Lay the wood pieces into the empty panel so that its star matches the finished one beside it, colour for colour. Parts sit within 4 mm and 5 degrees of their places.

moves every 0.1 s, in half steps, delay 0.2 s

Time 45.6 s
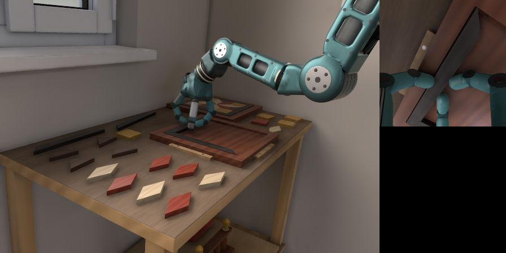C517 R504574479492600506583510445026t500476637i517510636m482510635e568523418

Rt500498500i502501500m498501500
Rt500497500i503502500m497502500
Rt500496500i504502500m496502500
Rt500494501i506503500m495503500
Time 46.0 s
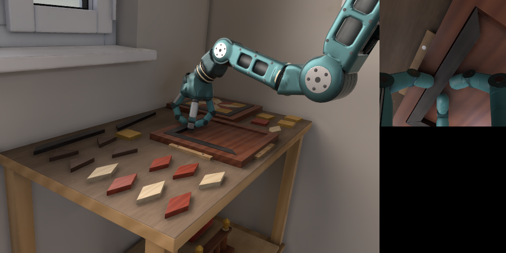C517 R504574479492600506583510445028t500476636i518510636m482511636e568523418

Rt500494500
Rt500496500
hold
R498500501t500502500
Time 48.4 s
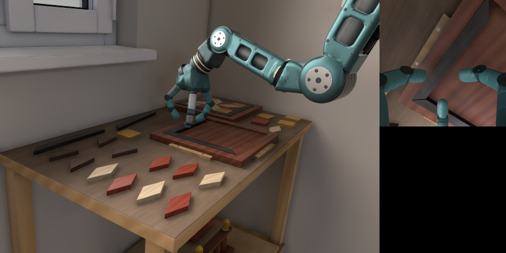C517 R499567471493600506590508457056t500464642i531518642m468518642e568523417

R381510459498440493500t500499501
R386514471495442494500
R395518480495448494500
R422514490497460497500
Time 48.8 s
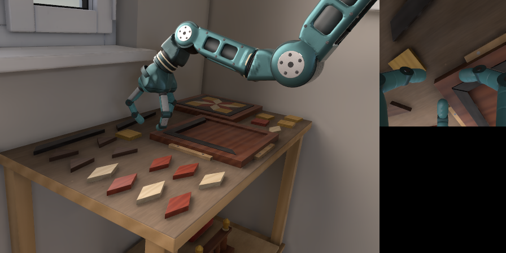C517 R476568461498600503600503497056t500463642i531518642m468518642e553517422

R449510496499472498500
R475506499498486499500
hold
hold
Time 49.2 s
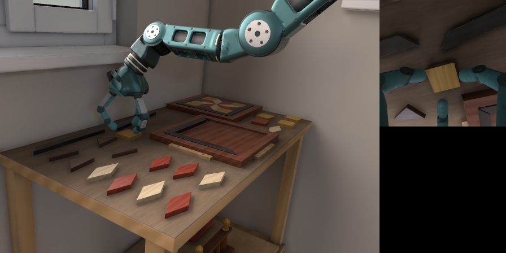C517 R461571458501600501597499523057t500463643i531518642m468518642e536504429

hold
hold
R501504502
R501506502500498500500
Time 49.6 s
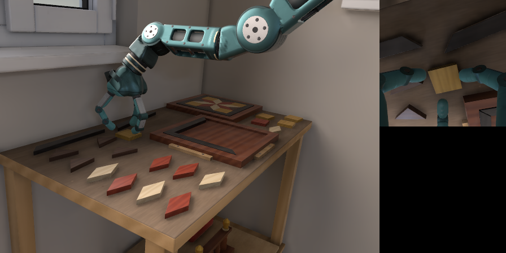C517 R461571458500600500597500523057t500463643i531518642m468518642e534502430

R502508501
R500508500
R500510500
R500512500
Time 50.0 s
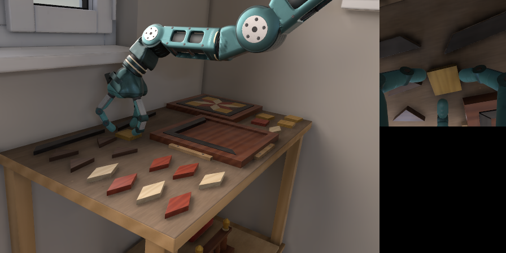C517 R461573459500600500597500524057t500463643i531518642m468518642e534502430

R500512500
R500510500
R500506500
hold
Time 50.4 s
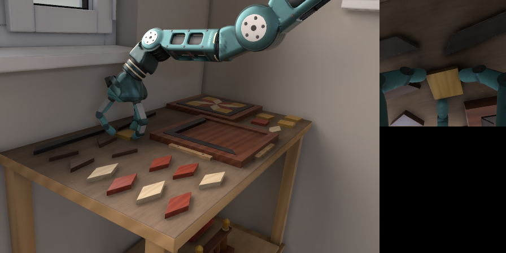C517 R461575459500600500597500524057t500463643i531518642m468518642e534502430

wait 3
Rt500501499m505497494
hold
Ri499500500m501500500
Rt500504499i495497499m500500503
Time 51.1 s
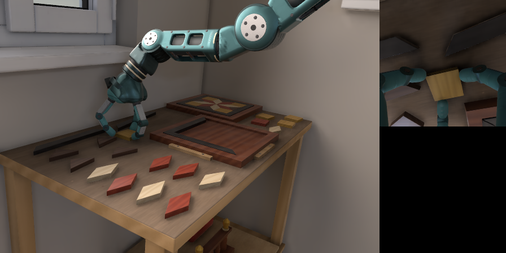C517 R461576459500600500597500524055t500463643i532518642m470517640e534502430

Rt500507498i492495497m503498503
Rt500506498m506497499
Rt500504498i494497498
R500502500
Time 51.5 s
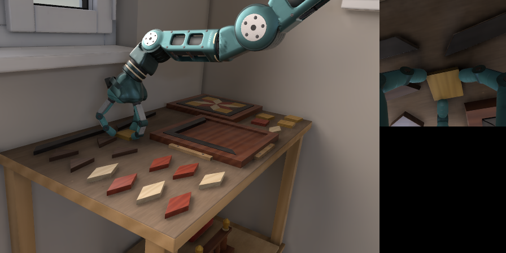C517 R461575459500600500597500524053t500465642i530518642m471517641e534502430

hold
Rm504498498
hold
Rt500503500i494497498m506497497
R500502500
R500498500
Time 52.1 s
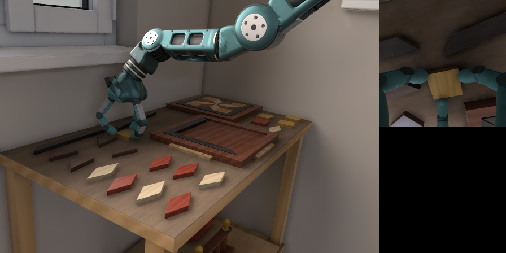C517 R461575459500600500597500524051t500466641i530517641m472516641e534501430

R502490501
R502478501
R520466504499500502500
R553458505498500506500
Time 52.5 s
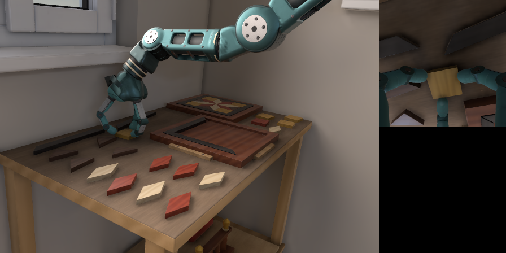C517 R461574459500600500597500524050t500465642i529517641m473516640e534502430

R590462507497500510500t500505498
R618472509497502512500
R632486511497502512500
R632500511497504512500
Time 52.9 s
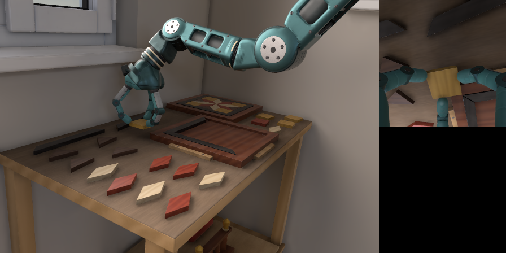C517 R474566460495600499597505524050t500465642i529517641m473516640e545511427

R610510509497504510500
R574518505498502506500
R537518502
R514512502
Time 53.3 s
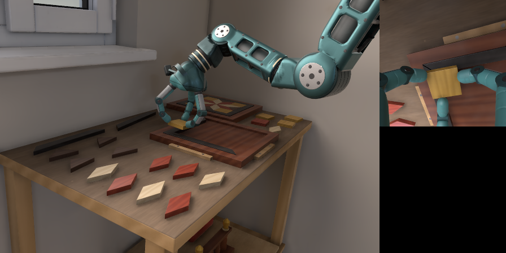C517 R498566462486599498597514521050t500465642i529517641m473516640e566522420

hold
Rm505496497
hold
R502500499499500502500
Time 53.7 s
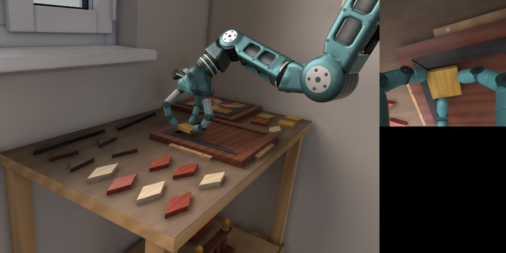C517 R501568462486599497597514521050t500465642i529517641m473516640e569523419

R504500499500496506500
R504502501500492506500
R504504501501494504500
R500506500
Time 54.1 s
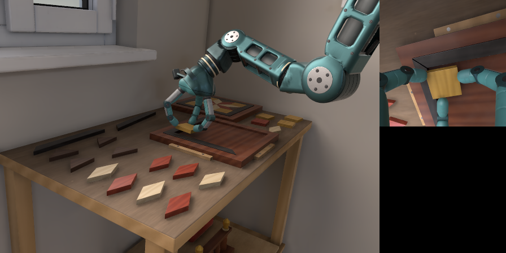C517 R501568462484599497596516523050t500465642i529517641m473516640e570523418

R500508500
R500510500
R500508500
R500506500
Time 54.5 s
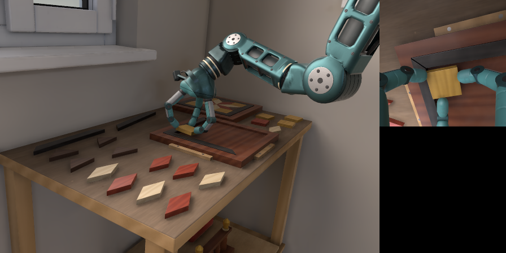C517 R501570462483598497595518525050t500465642i529517641m473516640e571523418

R500504500
R500504500
hold
Ri496497498m505496497
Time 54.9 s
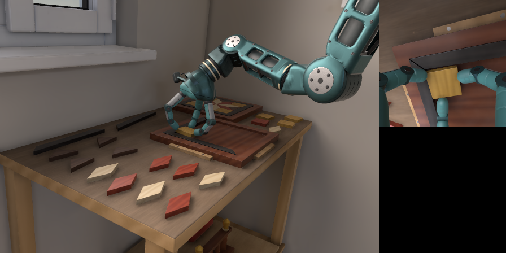C517 R501571462483598497595518525050t500465642i529517641m473516640e571523418

Ri496497498m505496497
Ri496497498m505496497
Rt500503499i498498499m503498499
Rt500501500i499500500m501500500
Rt500499501i501500501m499500501
Rt500498502i502501503m498501503
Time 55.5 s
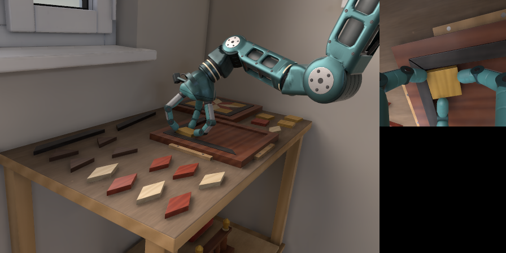C517 R501571462483598497595518525050t500465642i529517641m473516639e571523418

Rt500497503i502501504m497501504
Ri502501503m496502505
Rt500499501i502501501m496502503
Ri502501500
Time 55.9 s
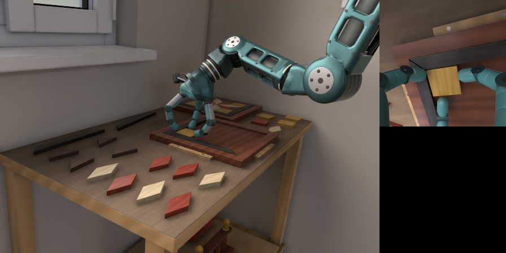C517 R501571462483598497595518525054t500463644i531518644m471517642e571523418

R498500499t500501499
R490500497t500500499m499501500
R487500496t500499500
R487500496
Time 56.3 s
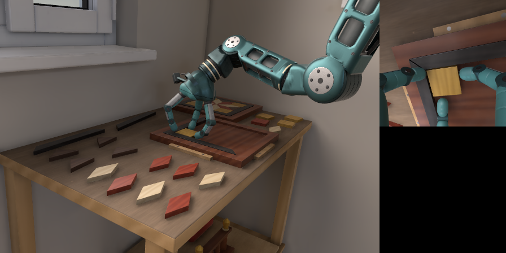C517 R501571462483598497595518525059t500462645i533519645m467519645e571523418

R490500497
hold
R500498500
R502494501
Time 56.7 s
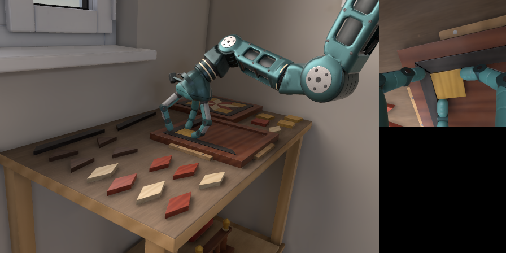C517 R499571462483598497595517525061t500461645i534519645m467519645e569523419

R504494501
hold
hold
hold
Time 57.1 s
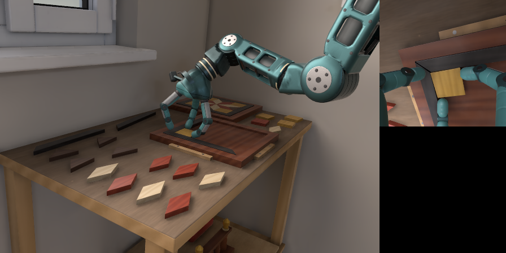C517 R499570462483598497595518525061t500461645i533519645m467519645e569523419

R500494500t500504496i496498493m504498493
R500486500t500506492
R505480497t500505493i496498493m504498493
R505480497500504500500i498499496m502499496
R486484521499520498500m501499498
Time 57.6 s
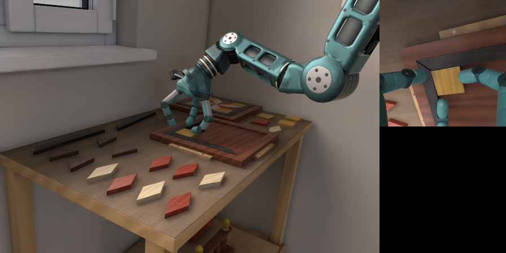C517 R499568462483598497595517525052t500466640i530517639m470517639e570523419

R457488548496536493500t500500499
R426500576495548490500t500501503i496498499m504498499
R408512588497554489500t500499502i500500501m501500500
R406520587499556489500t500501500i499500500
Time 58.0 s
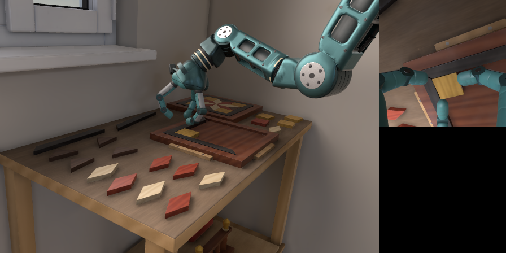C517 R494565468486599498599515508049t500467637i528516636m472516636e566522421

R412522579501556490500t500501497i502501500
R433518558502546492500
R456512537504532495500
R480508519502516499500
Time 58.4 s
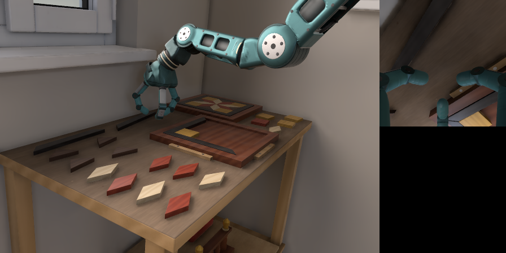C517 R476570485494600500595506469047t500468637i527516636m473516636e548510434

R494502507502506501500
hold
hold
Rt500490506
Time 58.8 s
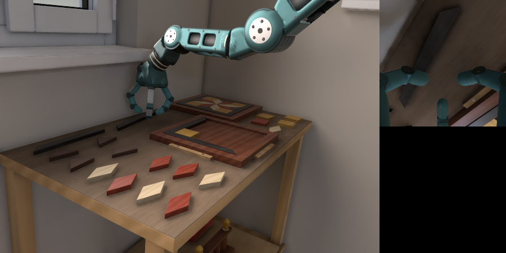C517 R472571488495600502591505459047t500468636i528516636m473516636e541503438

Rt500480509
Rt500481509
Rt500485506
Rt500492503
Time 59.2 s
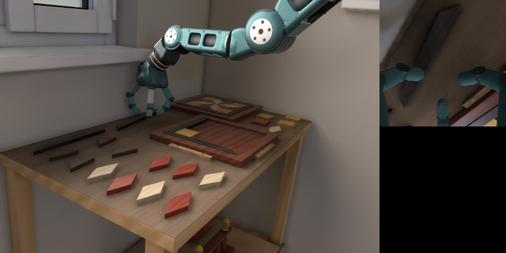C517 R472571488495600502591505459056t500455644i528516636m473516636e541503438

Rt500495502
Rt500495502
Rt500494503
Rt500493503
Rt500493503
Rt500494502
hold
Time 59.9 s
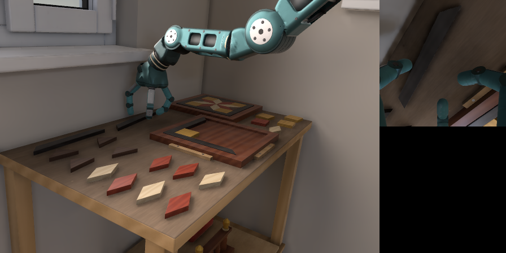C517 R472571488495600502591505459069t500436651i528516636m473516636e541503438

hold
R500506500
R500512500
R500516500
R500516500
R500512500
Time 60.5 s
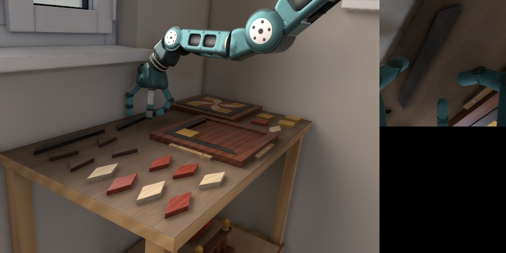C517 R472572488495600502591505459071t500432653i528516636m473516636e541503438

R502506501
R507502496
R517500492
R527500487
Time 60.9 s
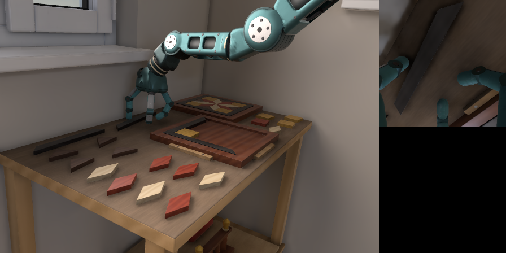C517 R472574488495600502591505459071t500432653i528516636m473516636e540502438

R534500485
R539500482
R538500484
R531500486
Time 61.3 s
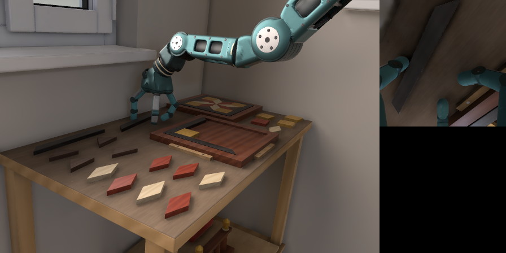C517 R477574486495600502591506459071t500432653i528516636m473516636e546508435

R522500490
hold
R502496501
R498486501
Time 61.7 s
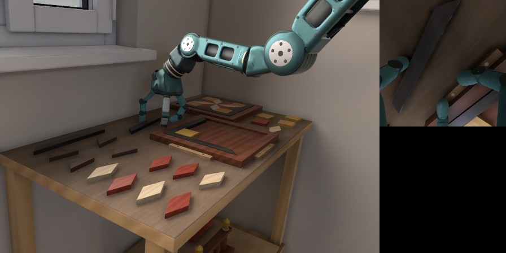C517 R483574483495600502591506459071t500432653i528516636m473516636e552513431

R498478501
R500482500
R500492500
hold
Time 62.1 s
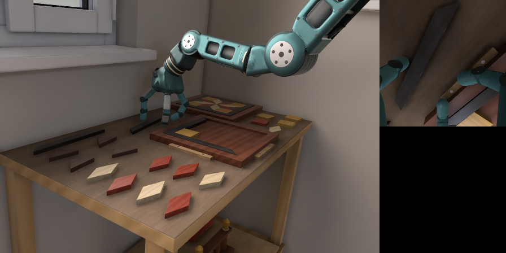C517 R484572483495600502591505459071t500432653i528516636m473516636e552513431

hold
hold
hold
Rt500524500
Rt500528500
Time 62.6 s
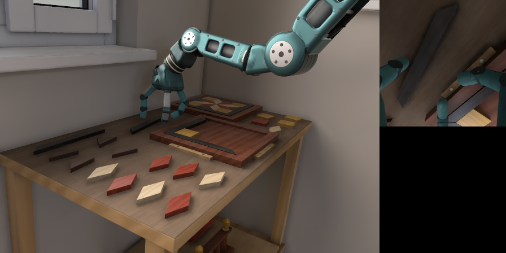C517 R484571483495600502591505459071t500432653i528516636m473516636e552513431

Rt500526500
Rt500520499
hold
hold
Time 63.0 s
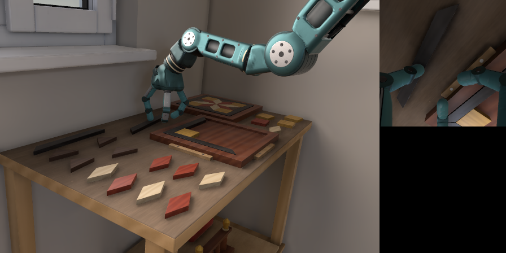C517 R484571483495600502591505459053t500460653i528516636m473516636e552513431

Rt500504500
Rt500503499
hold
Rt500503498
Rt500503498
Rt500503498
R502496499t500505493i489494500m510494500
R510480493t500499488i494497500m505497500
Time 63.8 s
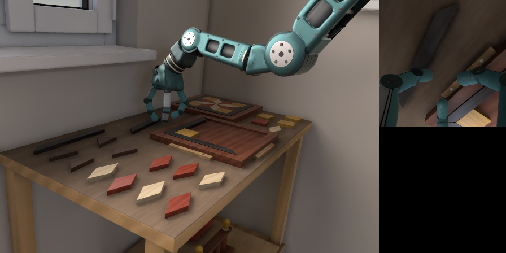C517 R484571483495600502591505459044t500474650i528516636m473516636e552513431

R514468489t500493489i499500500m499500500
R495482509499500496500
R470508533498500493500t500495497m496502500
R451526546498500493500
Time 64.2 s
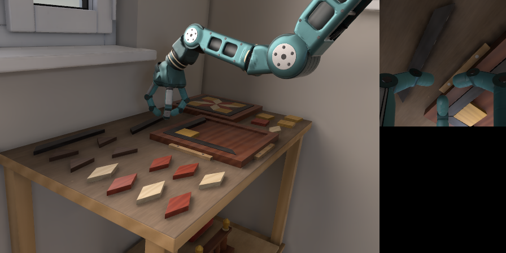C517 R485567482495600502591506459035t500475640i523513636m478513636e553514429

R449536546497500495500
R460528536
R474516524500500500500
R488508511
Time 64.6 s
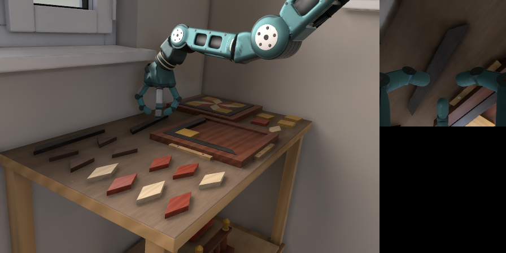C517 R477572490500600500591500459044t500470637i526515636m474515636e542504439

R495502503
hold
hold
R500502492
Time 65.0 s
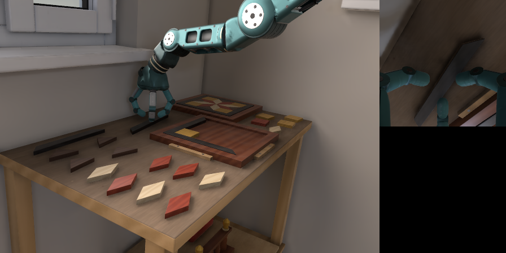C517 R474574493500600500591500459044t500470637i526515636m474515636e537496444

R503502482
R503502474
R503502474
R501502482
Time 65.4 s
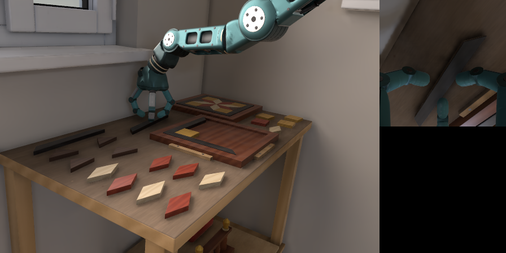C517 R474574491500600500591500459044t500470637i526515636m474515636e538498442

R500502492
R501504498
R500508500
R500510500
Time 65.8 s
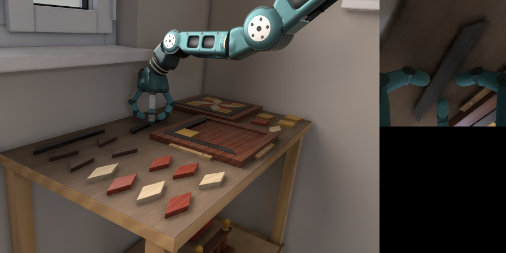C517 R474574487500600501591501459044t500470637i526515636m474515636e540502439

R500510500
hold
hold
hold
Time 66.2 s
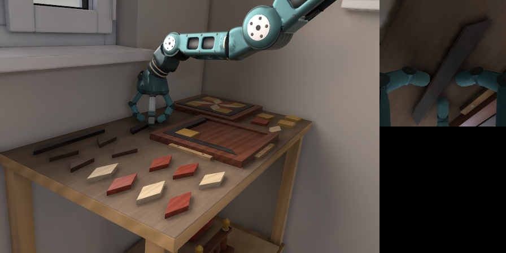C517 R474576487500600500591500459044t500470637i526515636m474515636e539501439

R500502500
R500504500
R500506500
R500508500
R500508500
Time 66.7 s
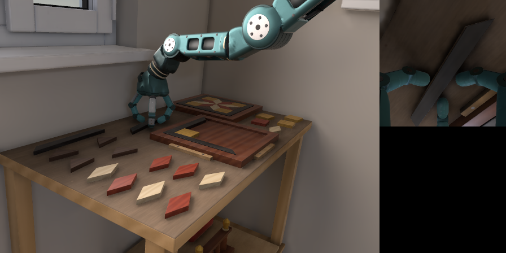C517 R474577487500600500591500459044t500470637i526515636m474515636e539501439

R500506500
R502510501
R500512500
R500500500
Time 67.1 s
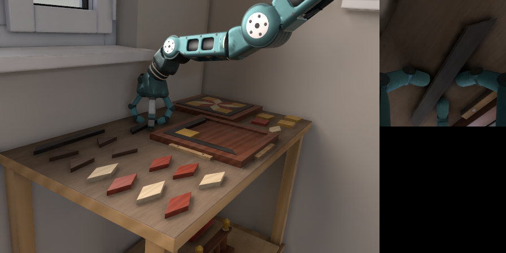C517 R474578487500600500591501459044t500470636i526515636m474515636e539500439

R500500500
Ri500500501m499500501
hold
hold
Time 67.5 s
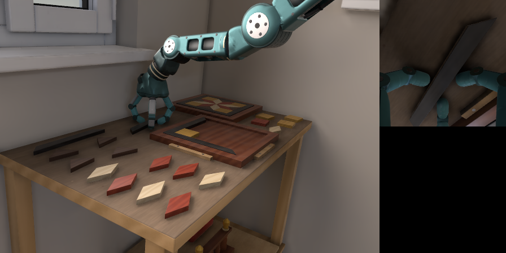C517 R474578487500600500591500459044t500470636i526515636m474515636e539501439

hold
R502502501499500498500
R502502499
Ri501501501
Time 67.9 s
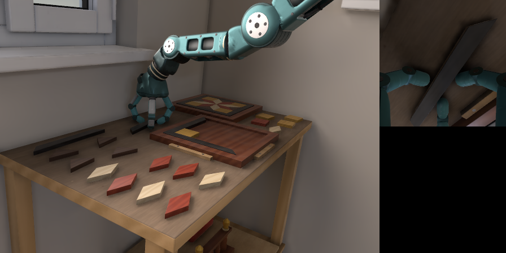C517 R474578487500600500591500459044t500470636i526515636m474515636e539500440

hold
hold
Rt500506500i495497500m505497500
Rt500512500i490494500m510494500
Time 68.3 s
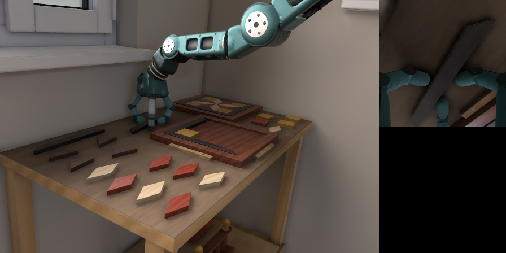C517 R474578487501600500591499459044t500470636i526515637m474515636e538500440

Rt500512500i489494500m510494500
Rt500510500i491495500m509495500
Rt500498498i499500498m501500498
Rt500500497i497498496m503498496
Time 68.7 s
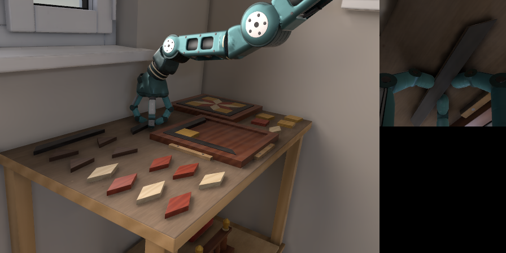C517 R474578487501600500591499459029t500477638i519511638m480511638e538500440

Rt500500496
Rt500505498i495497498m505497498
Rt500504499i496497499m504497499
Ri497498499m503498499
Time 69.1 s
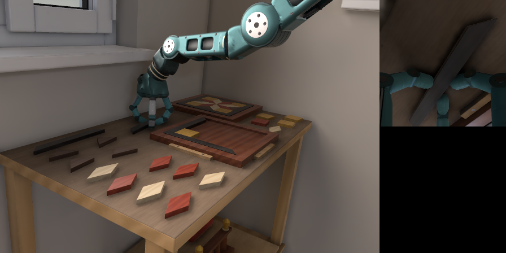C517 R475578487501600500591499459028t500476635i518511635m482511635e539500440

R500498500
R499494502
R500486500
R502476501i498497498m502497498
